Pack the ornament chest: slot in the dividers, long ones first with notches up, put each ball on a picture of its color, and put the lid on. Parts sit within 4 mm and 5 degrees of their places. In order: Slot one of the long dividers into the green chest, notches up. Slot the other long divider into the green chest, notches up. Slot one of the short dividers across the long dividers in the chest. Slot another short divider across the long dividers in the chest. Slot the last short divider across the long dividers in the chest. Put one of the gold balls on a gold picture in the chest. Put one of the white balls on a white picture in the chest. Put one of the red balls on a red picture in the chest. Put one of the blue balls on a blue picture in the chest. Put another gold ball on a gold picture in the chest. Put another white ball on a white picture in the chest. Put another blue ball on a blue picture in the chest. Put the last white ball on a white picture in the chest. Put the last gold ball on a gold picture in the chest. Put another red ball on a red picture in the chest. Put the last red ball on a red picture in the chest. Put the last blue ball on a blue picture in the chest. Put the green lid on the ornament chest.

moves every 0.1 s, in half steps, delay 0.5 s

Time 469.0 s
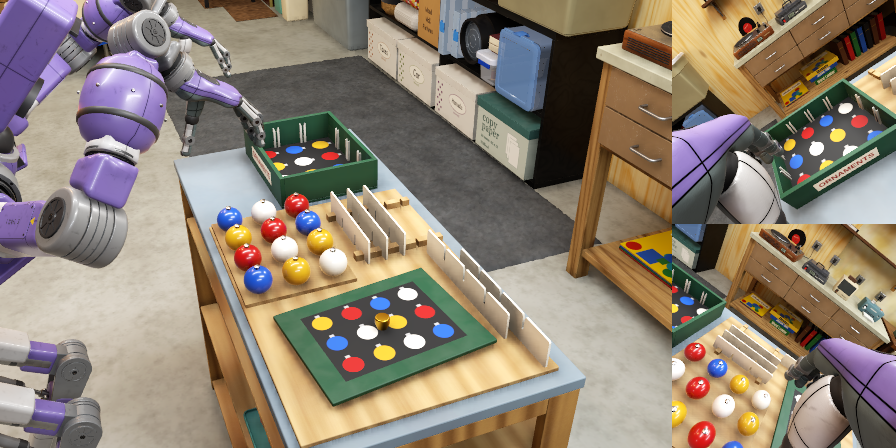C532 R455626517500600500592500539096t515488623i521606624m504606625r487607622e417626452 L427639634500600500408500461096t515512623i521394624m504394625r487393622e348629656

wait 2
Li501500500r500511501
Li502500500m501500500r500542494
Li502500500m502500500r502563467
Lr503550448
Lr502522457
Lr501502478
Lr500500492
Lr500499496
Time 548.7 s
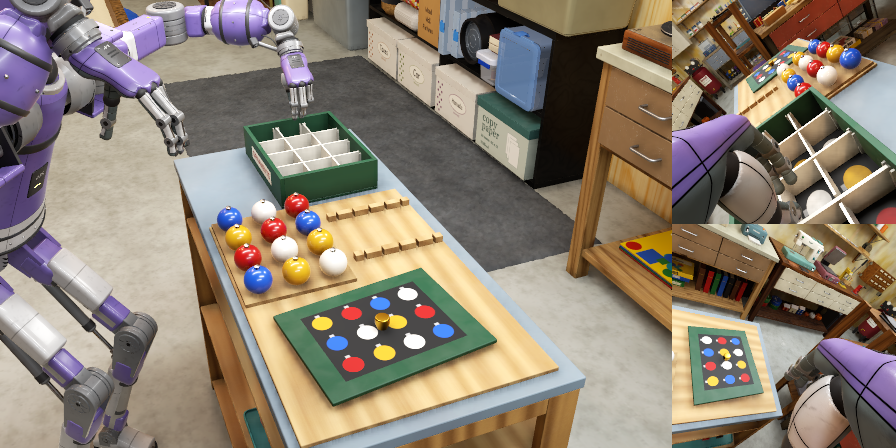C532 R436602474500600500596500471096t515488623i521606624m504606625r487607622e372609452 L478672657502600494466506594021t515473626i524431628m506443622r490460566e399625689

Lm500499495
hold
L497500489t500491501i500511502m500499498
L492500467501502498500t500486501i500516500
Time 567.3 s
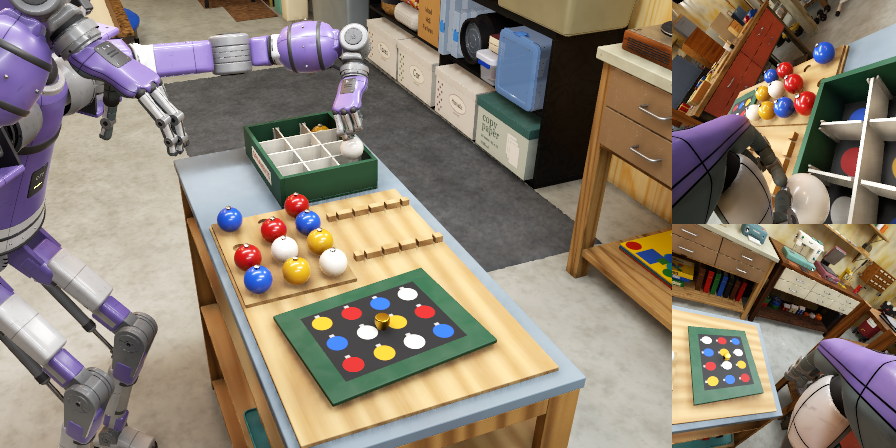C532 R436602474500600500596500471096t515488623i521606624m504606625r487607622e372609452 L512678621520597488535504593000t517465606i519444608m507456563r490458556e442634649

L500514500
L500508500
L500504500t502495498m500499499r500499500
hold
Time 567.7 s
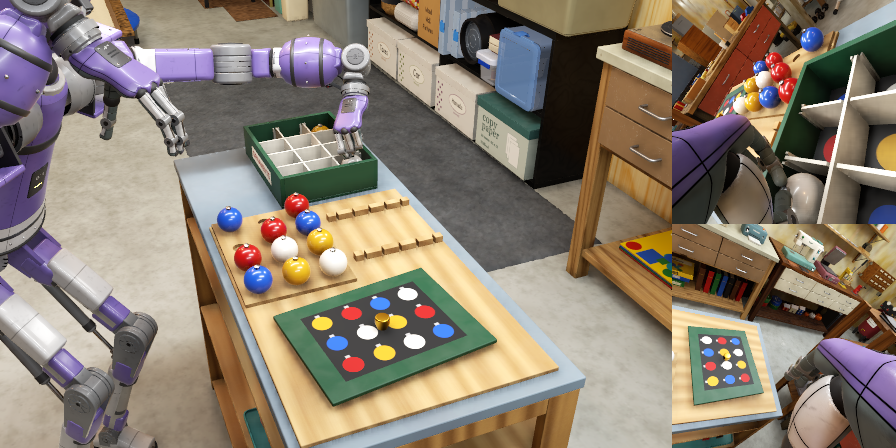C532 R436602474500600500596500471096t515488623i521606624m504606625r487607622e372609452 L512688621520597488536504593000t517465606i519444608m507456563r490458556e443638647

hold
L500502500t500497499i500503499
L500500500502502501500t499500500i500501500m500501501r500501500
L500498500502504501500t499501500i500499500
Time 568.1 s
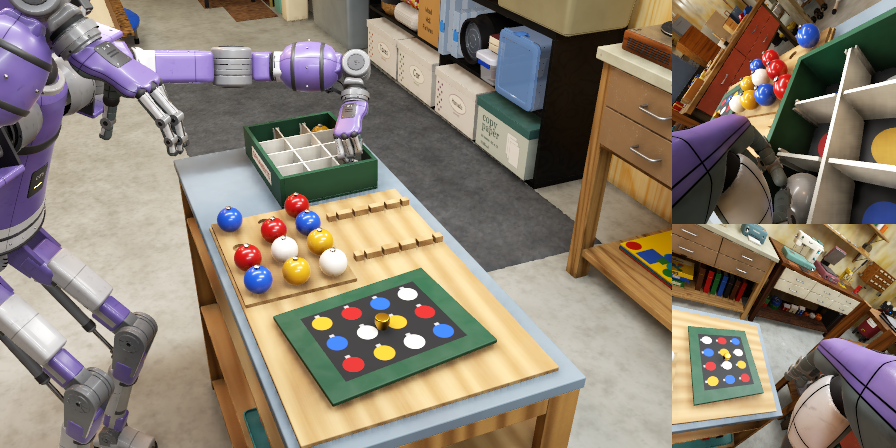C532 R436602474500600500596500471096t515488623i521606624m504606625r487607622e372609452 L512689621520597488536504593000t517465606i519443608m507455563r490457556e443639647

L500498500500504500500t500502500i500498500
Lt500503500i500497500
Lt500502500i499496500m500501505r500501504
L500498500m500500506r500502506
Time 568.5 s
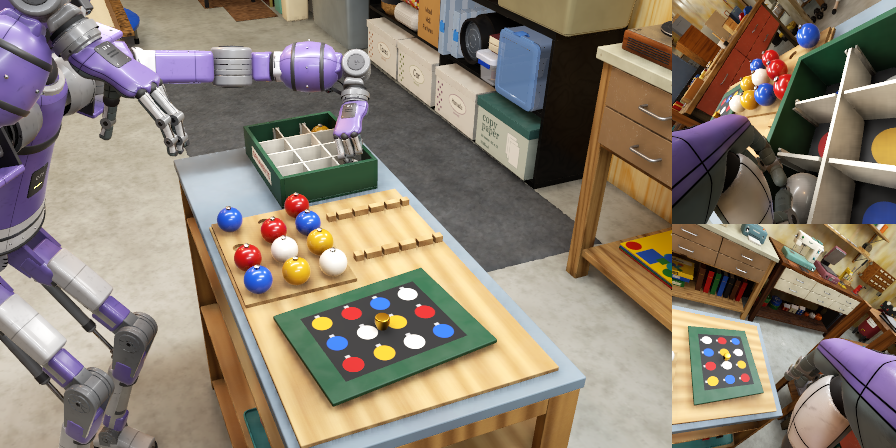C532 R436602474500600500596500471096t515488623i521606624m504606625r487607622e372609452 L512689621520597488537504593001t517465606i519444608m507455563r490457556e443639647

Lm500500506r500502506
L500496500m500500506r500501506
L500476500t501500501
L498454496r500500503
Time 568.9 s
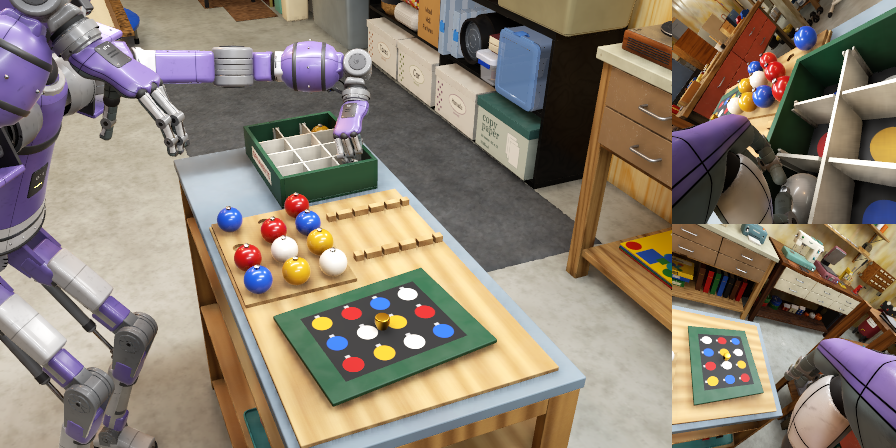C532 R436602474500600500596500471096t515488623i521606624m504606625r487607622e372609452 L512689621520597488538504592004t517467606i519440608m507456565r490458557e443639646

L483442478m500500502e483480541
L464446455500498500500
L446462435500492500500
L433484421498488499500
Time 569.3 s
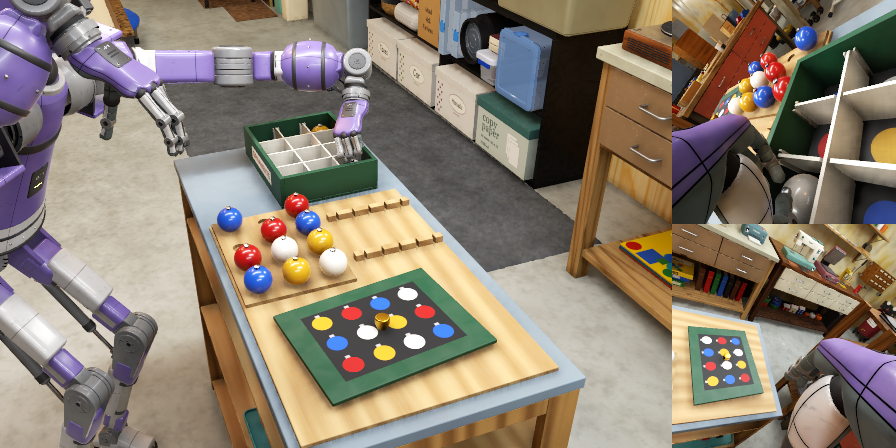C532 R437602474500600500596500471096t515488623i521606624m504606625r487607622e372609452 L512685620520597488538504592005t517467606i518439608m507457573r490460565e443638646

L428498413498486499500
L429500411497484501500
L430500414497484501500e480496525
L432502418498484499500
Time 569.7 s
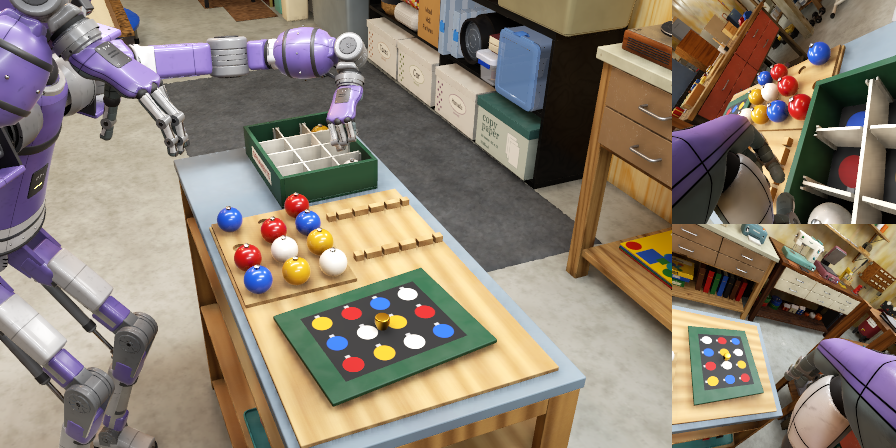C532 R436602474500600500596500471096t515488623i521606624m504606625r487607622e372609452 L505676612521597489536503593005t518467607i518439608m507457574r490460566e438636657

L441504428498486499500
L449510437497488501500
L466516456497492501500
L479520473498496499500
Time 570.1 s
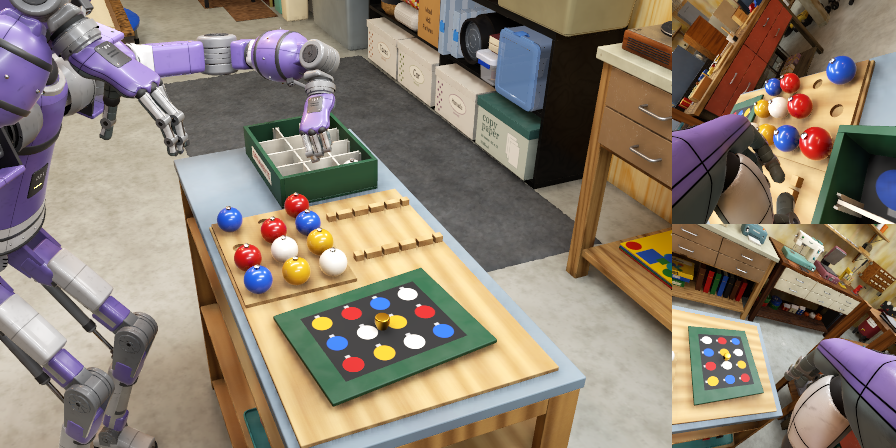C532 R436602474500600500596500471096t515488623i521606624m504606625r487607622e372609452 L491676595522597491525503597005t518467607i518439608m507457574r490460566e432637665

L489514487498498499500
hold
hold
hold
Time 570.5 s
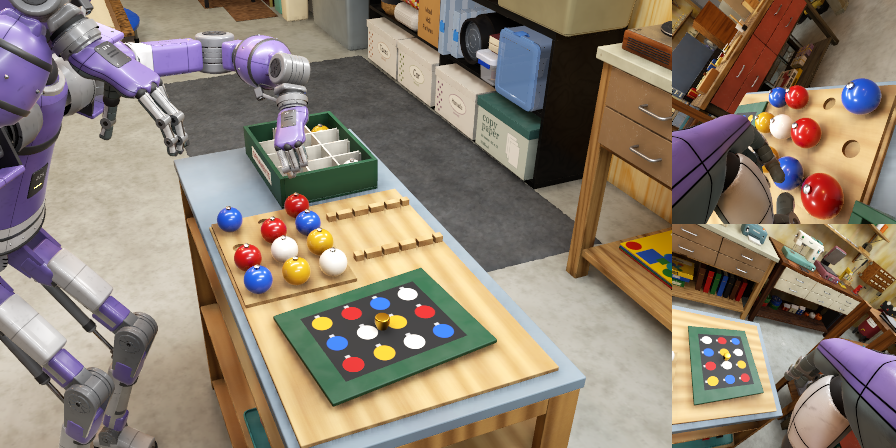C532 R436602474500600500596500471096t515488623i521606624m504606625r487607622e372609452 L480678582524597493517503599005t518467607i518439608m507457574r490460566e431637666

hold
hold
L501502503
hold
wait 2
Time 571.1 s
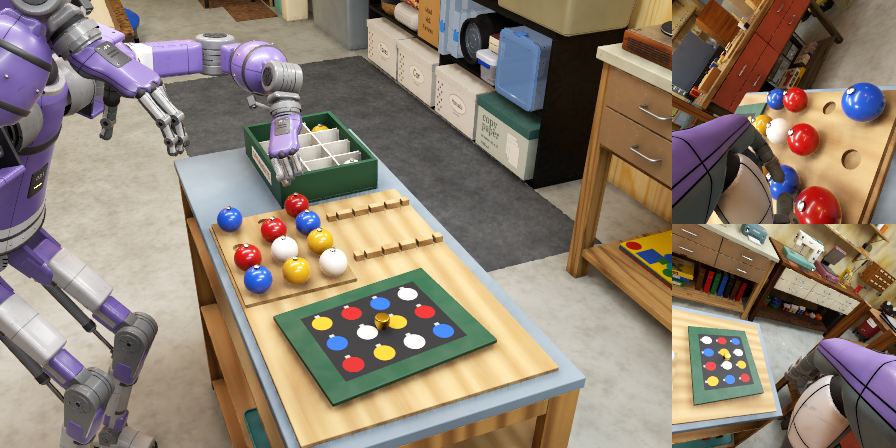C532 R436602474500600500596500471096t515488623i521606624m504606625r487607622e372609452 L479680580524597492516504599005t518467607i518439608m507457574r490460566e431638666

L503514499
L507526497
L509536496
L509534496
L507530497
L505520499
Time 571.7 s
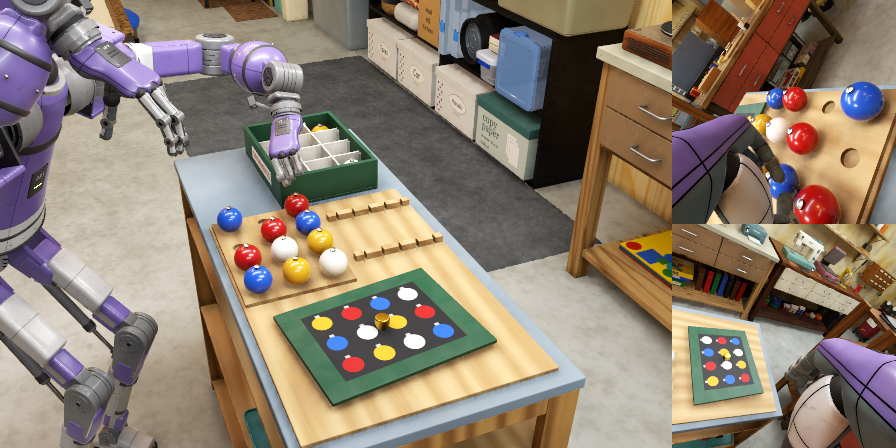C532 R436602474500600500596500471096t515488623i521606624m504606625r487607622e372609452 L479681580524597492516504599005t518467607i518439608m507457574r490460566e431638666

L504512500
hold
hold
Lt499498501i500503500
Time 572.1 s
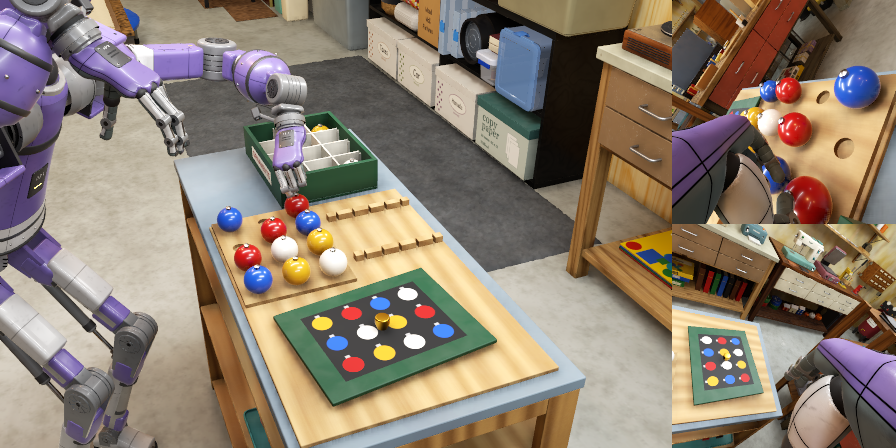C532 R436602474500600500596500471096t515488623i521606624m504606625r487607622e372609452 L481688579524597492516504599005t518467607i518439608m507457574r490460566e431641665

Lt500496501i501505500
Li501505500
Lt500502500i501505500
Lt500502500i500501500
Lt500499498i500502498m500500498r500500499
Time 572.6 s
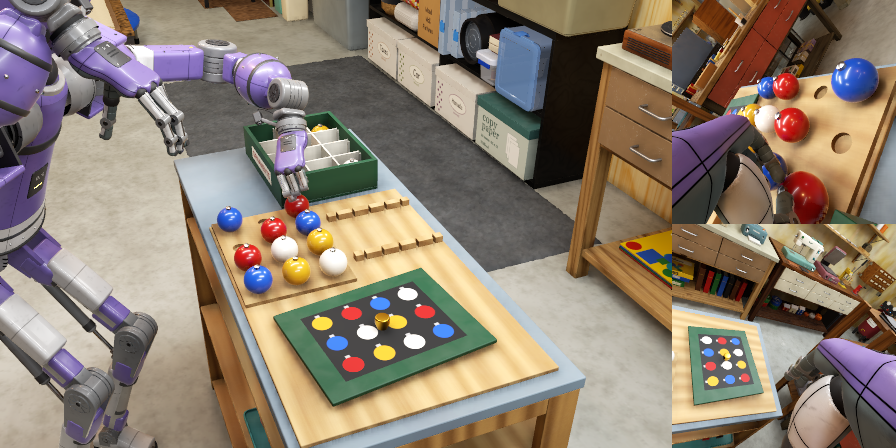C532 R436602474500600500596500471096t515488623i521606624m504606625r487607622e372609452 L481689580524597492516504599004t518466606i518439608m507457574r490460566e431642664

Lt500496498m500500497r500500497
L500494500i500503499m500500497
L500482500m500500497r500500497
L500462500t501496499m500500497r500500497
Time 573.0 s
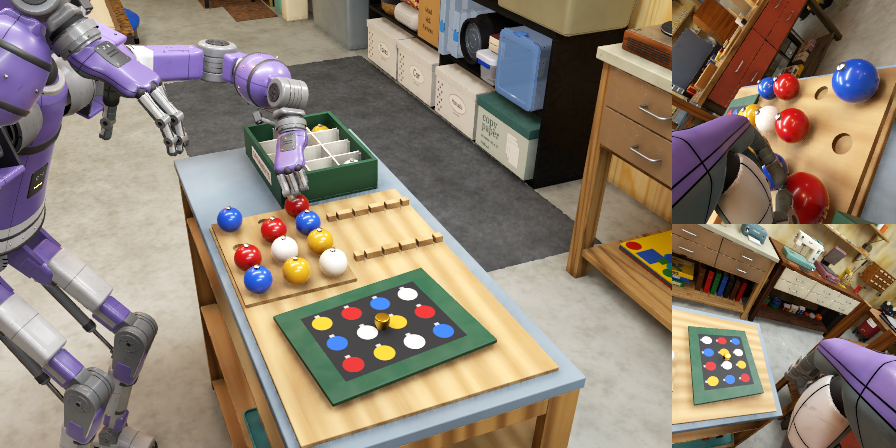C532 R436602474500600500596500471096t515488623i521606624m504606625r487607622e372609452 L481689579524597492516504599001t518466606i519444608m507457574r490460566e431642664

L499446502t501495498i501505498m500500497e503474502
L498428511502502501500t501494498m500500497r500500497
L494418526502504501500m500500497
L482436557500506500500m500500497r500499497
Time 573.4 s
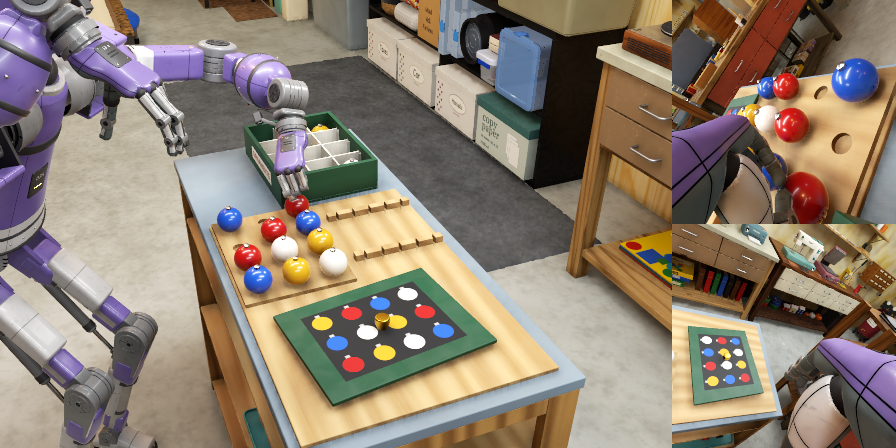C532 R437602474500600500596500471096t515488623i521606624m504606625r487607622e372609452 L481687579524597492516504599000t517465605i519444607m507456571r490460563e431641664

L475464585499508502500m500500497
L470486605499508502500
L470496605501508503500m500499498r500499499
L468500604502508501500
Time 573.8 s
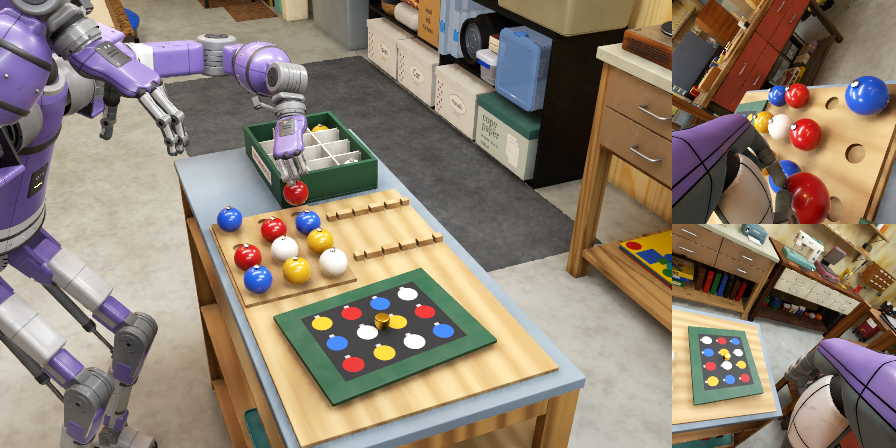C532 R436602474500600500596500471096t515488623i521606624m504606625r487607622e372609452 L481675581524597493517503599000t518465606i519444608m507456567r490460559e431636666

L469500607502508501500
L469502607502508501500r499499499
L470500605501508503500
L471500608501508503500
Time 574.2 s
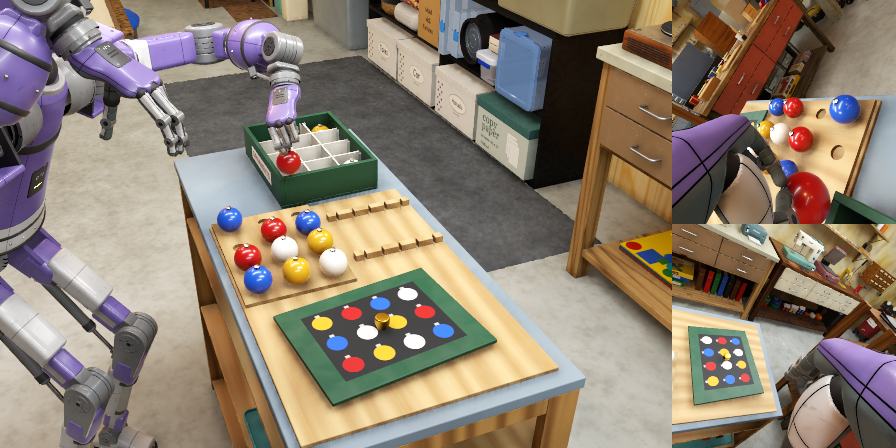C532 R436602475500600500596500471096t515488623i521606624m504606625r487607622e372609452 L476668599523597491522504598000t518465606i519444608m507456564r490459557e419632678

L470500605502508501500
L469502603502508501500
L470502601502508501500e457486514
L476506588501508503500e469498509
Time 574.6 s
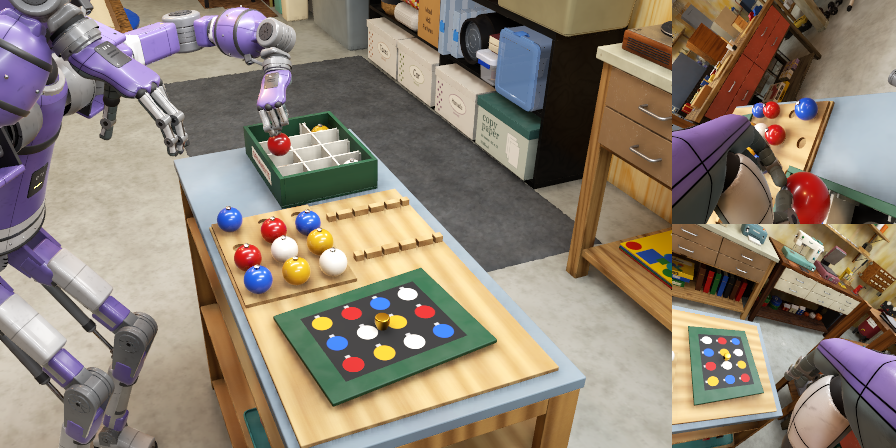C532 R436602474500600500596500471096t515488623i521606624m504606625r487607622e372609452 L468668624522597490528503596000t518465606i519444608m507455563r489457556e405627687

L480510572501508503500e476496505
L488518548e489496503
L492522530502502501500
L497516512
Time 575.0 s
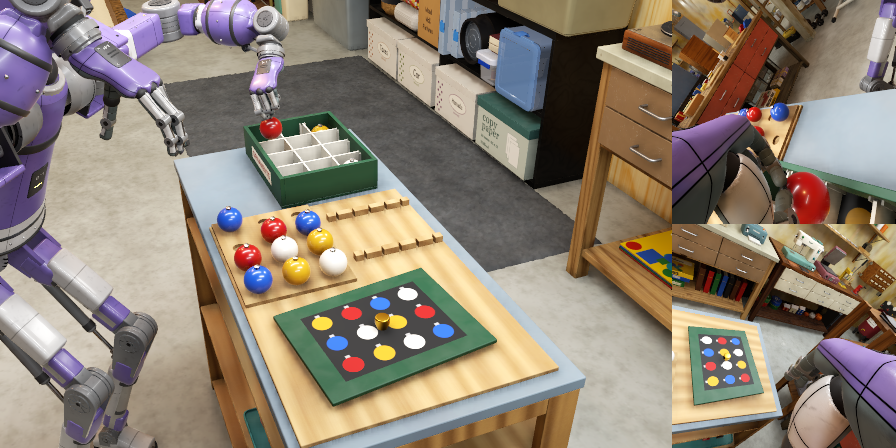C532 R436602474500600500596500471096t515488623i521606624m504606625r487607622e372609452 L462668646521597489534503594000t518465606i519444608m507455563r489457556e393622691

hold
hold
hold
hold
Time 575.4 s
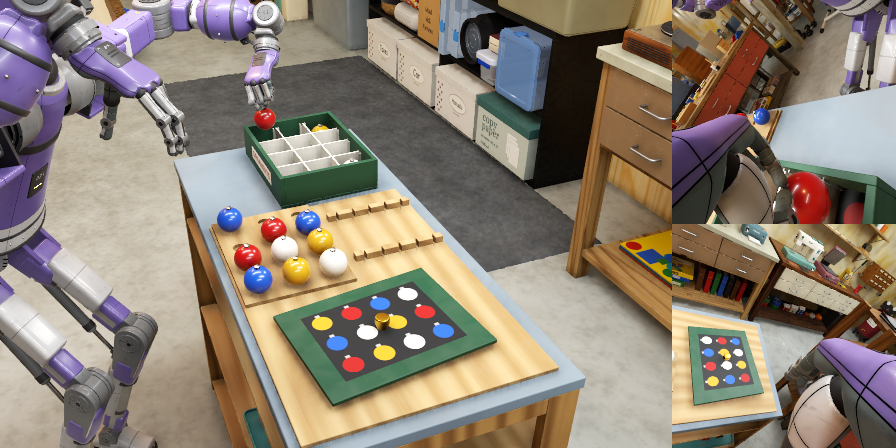C532 R436602474500600500596500471096t515488623i521606624m504606625r487607622e372609452 L459672657520597488537504593000t518465606i519444608m507455563r489457556e390622691

L501524498502500497500
L501548498504500498500
L500560500
L500558500501500498500
L500546500
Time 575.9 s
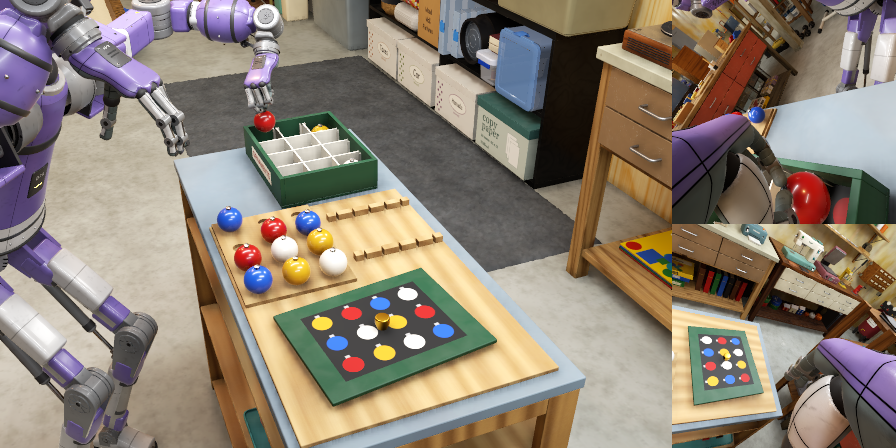C532 R436602474500600500596500471096t515488623i521606624m504606625r487607622e372609452 L459673658520597488537503593000t518465606i519444608m507455563r489457556e390622691

L500534500
L500522500
L500516500
hold
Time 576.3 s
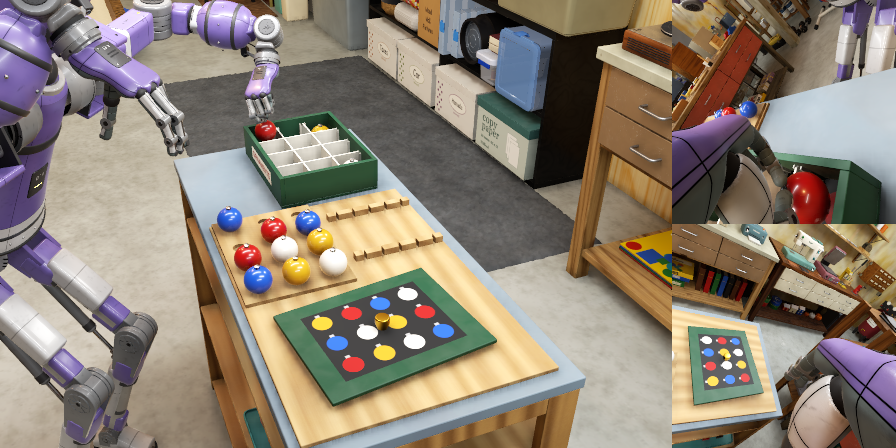C532 R436602474500600500596500471096t515488623i521606624m504606625r487607622e372609452 L459682658521597490537502593000t518465606i519444608m507455563r489457556e391622691

hold
L500500500502502501500t500496498i500504498
L500498500t500499499i500501499
L500498500500504500500t500501500i500499500
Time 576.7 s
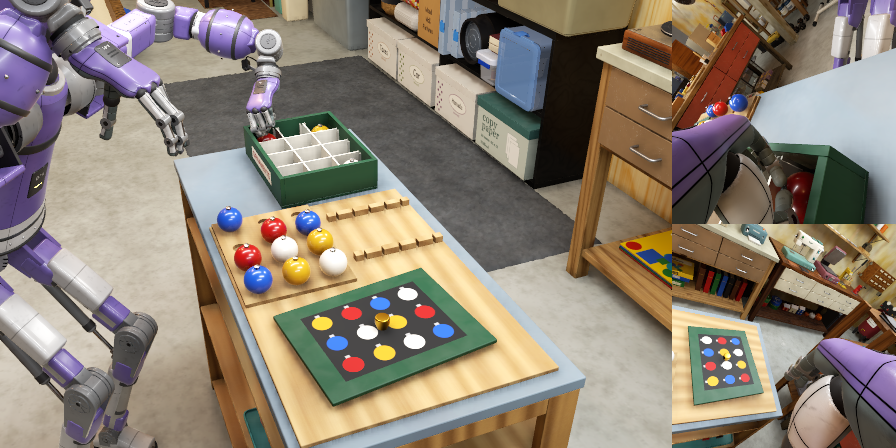C532 R436602474500600500596500471096t515488623i521606624m504606625r487607622e372609452 L459689658521597490537501593000t518465606i519444608m507455563r489457556e392623691

L500496500t500502500i500498500
L500498500500502500500i500497500
Lt500503500i499495500m500501504r500501504
L500500500t500501500m500502507r501501505
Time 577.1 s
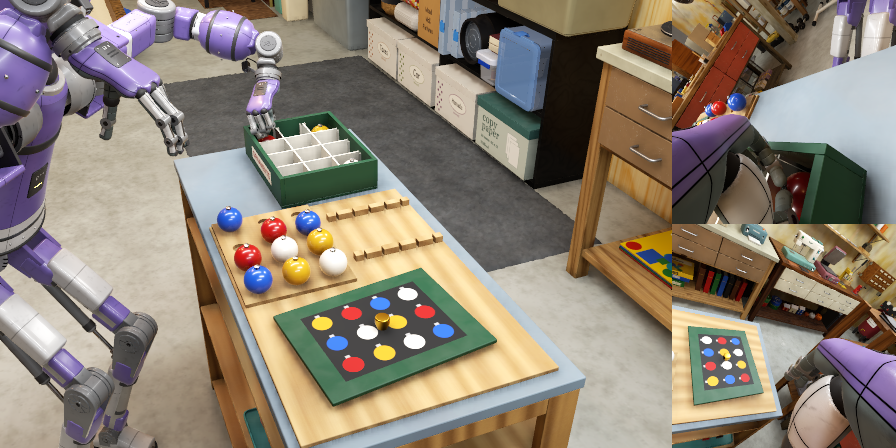C532 R436602474500600500596500471096t515488623i521606624m504606625r487607622e372609452 L459689657521597491538501592000t518465606i519444608m507455563r489457556e392623691

Lm500502507r500500506
L500496500m499500506r500501505
L500476500m499499504r500501505
L499452495m500500502
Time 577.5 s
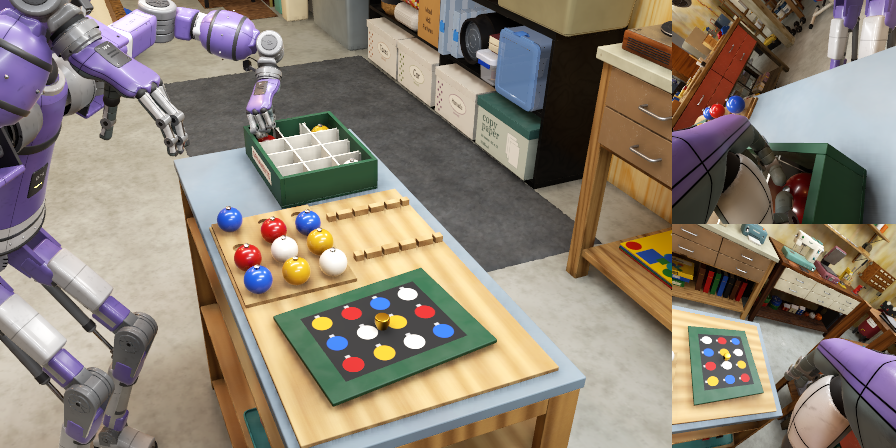C532 R436602474500600500596500471096t515488623i521606624m504606625r487607622e372609452 L459689658521597490540501592003t518467606i518441608m507455563r489457556e392623691

L494440466500502500500i500501500m500499502
L489444436500504500500
L486464410498506499500
L483486395498508499500
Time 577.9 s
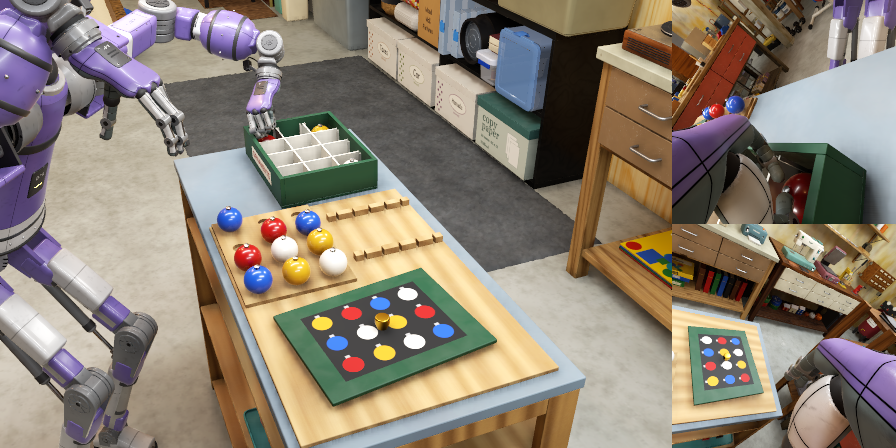C532 R436602474500600500596500471096t515488623i521606624m504606625r487607622e372609452 L459688658521597490540501592005t517467606i518438608m506457572r490459563e392623691

L483498388497510501500
L481500387497512501500
L482500389497510501500
L483500388497510501500
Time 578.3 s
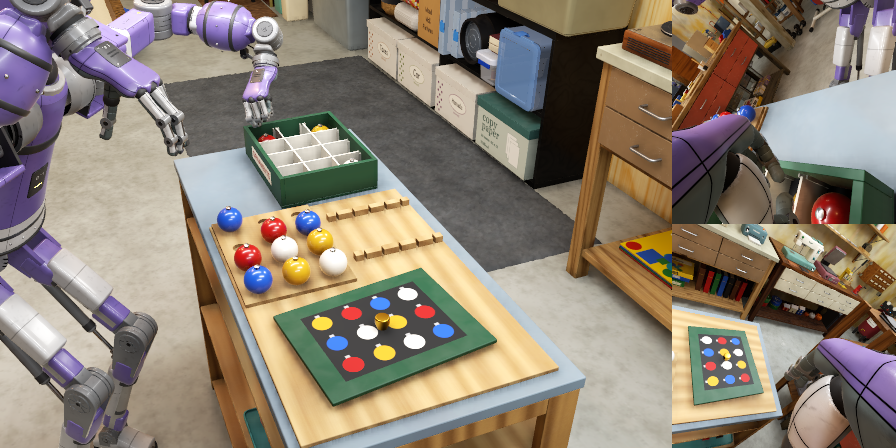C532 R436602474500600500596500471096t515488623i521606624m504606625r487607622e372609452 L457676649521597490541500591005t518467606i518438608m506456574r490459566e391622691

L484500390497510501500
L482500389497510501500
L482500389498510499500e568526464
L482500389498510499500e574524453
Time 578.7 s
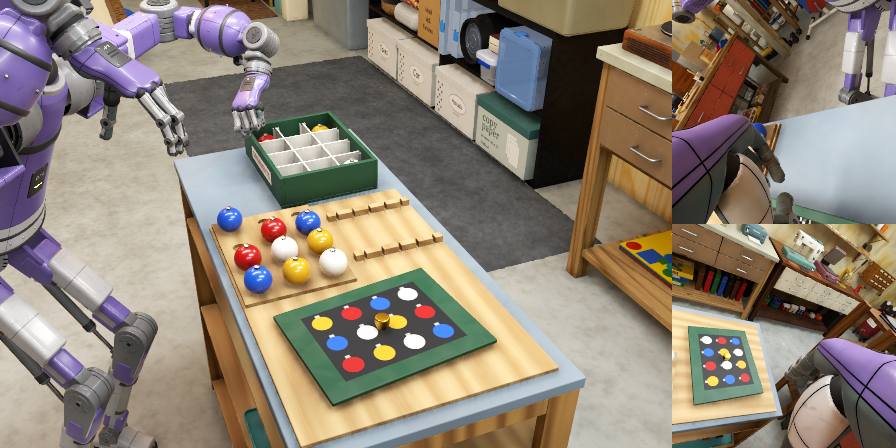C532 R436602474500600500596500471096t515488623i521606624m504606625r487607622e372609452 L453676625520597488548501588005t518467606i518438608m506456574r490459566e399625689

L483500392497510501500e574524446
L482502396497510501500e572526438
L485504407498510499500e563520442
L487508420498508499500
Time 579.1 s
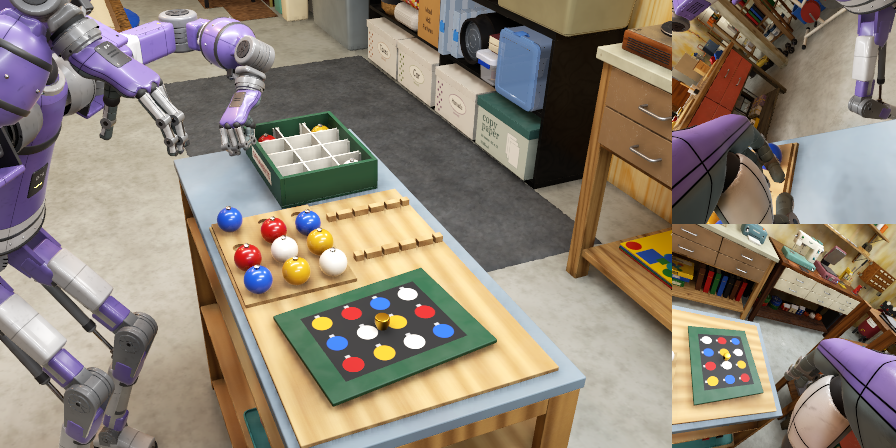C532 R436602474500600500596500471096t515488623i521606624m504606625r487607622e372609452 L449676598519597485555502584005t518467606i518438608m506456574r490459566e413631682

L490514446497506501500
L495518469
L498514487
hold
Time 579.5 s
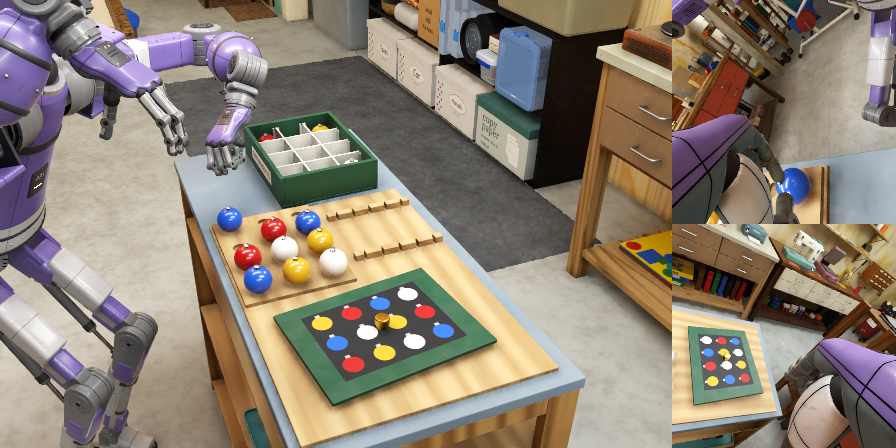C532 R437602474500600500596500471096t515488623i521606624m504606625r487607622e372609452 L445676577518597483561503579005t518467606i518438608m506456574r490459566e428636670

hold
L500500500
L500504500
L502514497
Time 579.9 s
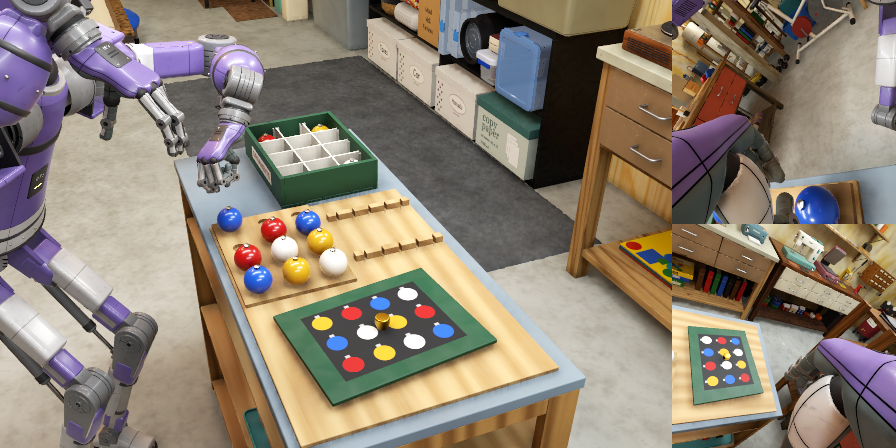C532 R436602474500600500596500471096t515488623i521606624m504606625r487607622e372609452 L444679569517597482563504578005t518467606i518438608m506456574r490459566e433639664

L506528494
L507536492
L507534492
L506530494
L505524496
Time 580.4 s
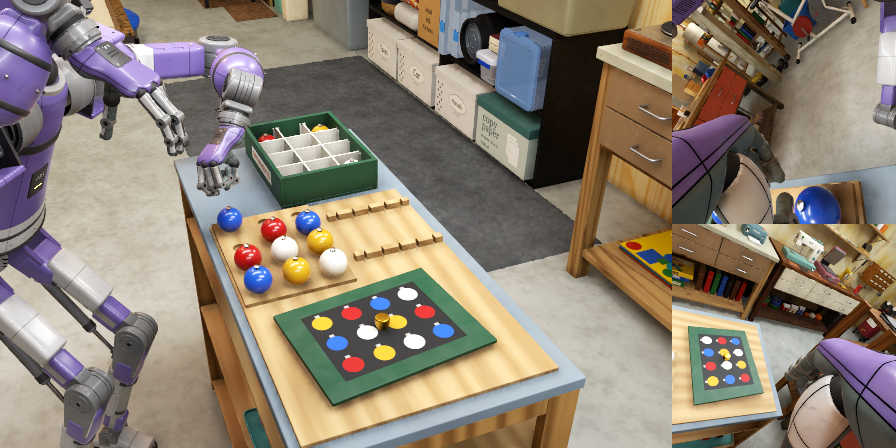C532 R436602474500600500596500471096t515488623i521606624m504606625r487607622e372609452 L444680568517597482563504578005t518467606i518438608m506456574r490459566e433640664

hold
hold
L500502500t500501501
hold
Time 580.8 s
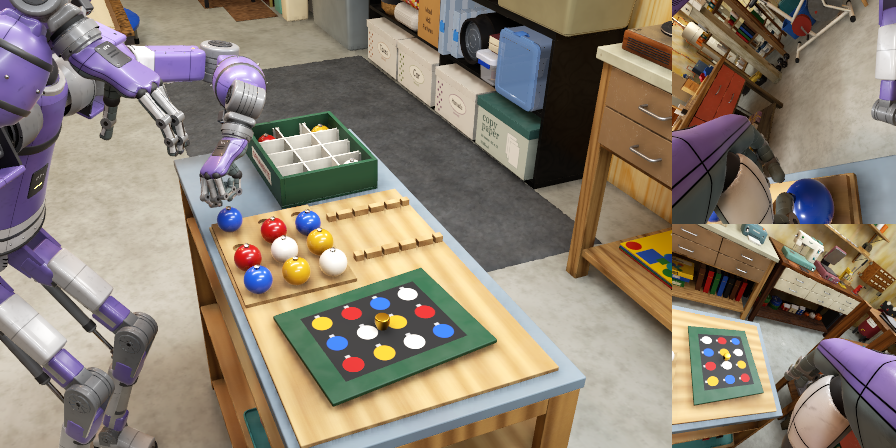C532 R436602474500600500596500471096t515488623i521606624m504606625r487607622e372609452 L446687567517597482563504578005t518467606i518438608m506456574r490459566e433643662

Lt500499501i500503500
Lt500496501i501505500
Li501505500
Lt500501501i501505500
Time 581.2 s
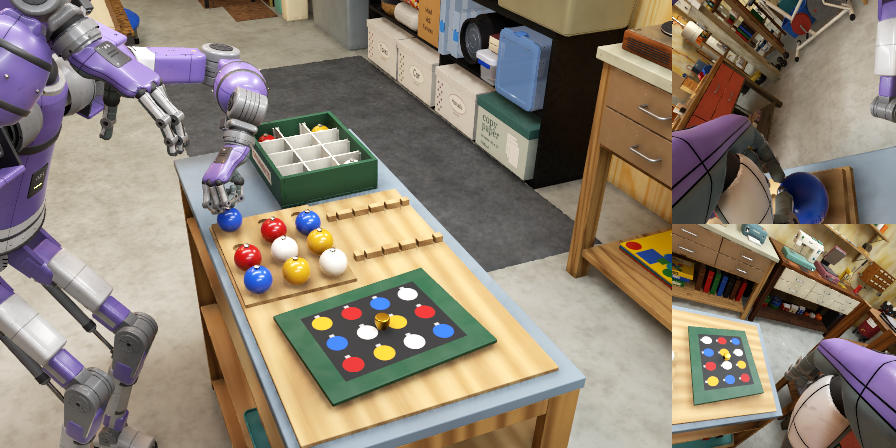C532 R436602474500600500596500471096t515488623i521606624m504606625r487607622e372609452 L446689566517597482563504578005t517467605i518438608m506456574r490459566e433643662

Li500505500
Lt500500499i500501499
Lt501497498i500502498m500500497r500500498
Lr500500497
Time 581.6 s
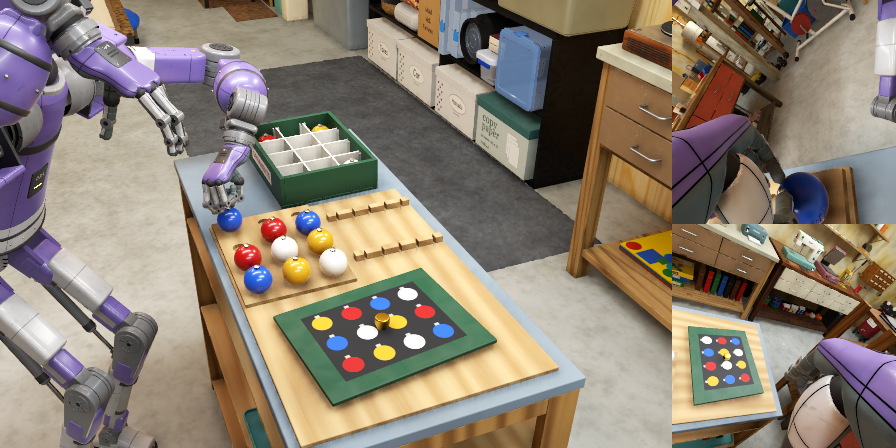C532 R436602474500600500596500471096t515488623i521606624m504606625r487607622e372609452 L446689566517597482563504578002t517465606i518441608m506456574r490459566e433643662

Lt500496499i500503499m500500497
L500494500t500496499i500504499m500500497r500500497
L500484500i501505499m500500497r500500497
L500466500t501495498i501505498m500500497
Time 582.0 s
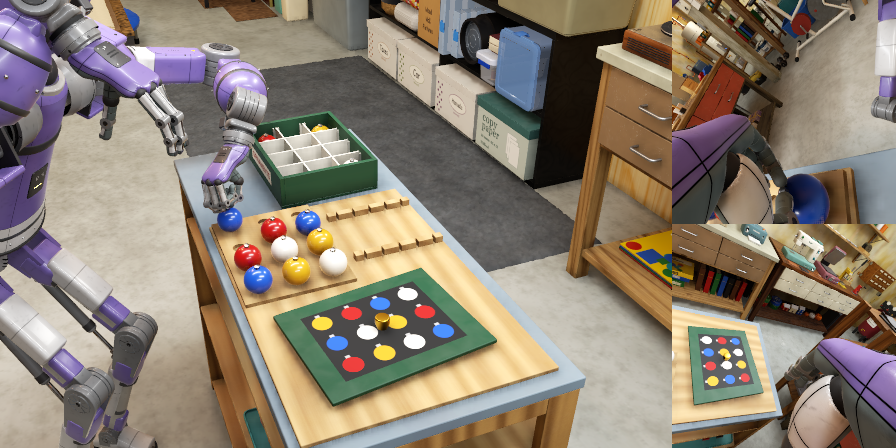C532 R436602474500600500596500471096t515488623i521606624m504606625r487607622e372609452 L446689566517597482563504578001t517466606i519444607m506456574r490459566e433643662

L500450500t501494498i501506498m500500497r500499497
L504432505500496500500e503466507
L512422514500490500500m500500497r500499497
L530432539500484500500
